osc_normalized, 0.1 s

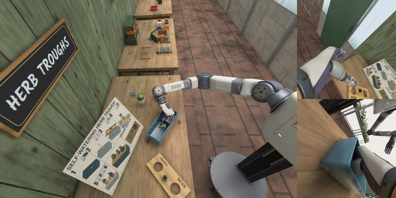R 479 -449 21, 44 32 -84, -57 82 1, 6, tips 15 32 125, 16 61 125, 6 44 75, -10 40 66, -22 39 59. L 559 158 314, 51 -77 -39, -80 -59 11, 96, tips 15 12 123, 21 -106 124, 4 -106 125, -13 -107 122, -28 -104 102. Camera 724 -16 859, -20 -62 -76, -91 40 -8

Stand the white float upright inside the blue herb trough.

[0.000, 0.000, 0.000, 0.000, 0.000, 0.000, 1.00, 0.000, 0.012, 0.001, 0.000, -0.006, 0.000, 0.001, -0.007, 0.000, 0.000, 0.000, 0.000, 0.000, 0.000, 0.000, 0.000, 0.000, 0.000, 0.000, 0.000, 0.000, -1.00, 0.000, 0.000, 0.000, 0.000, 0.000, 0.000, 0.000, 0.000, 0.000, 0.000, 0.000, 0.000, 0.000, 0.000, 0.000]
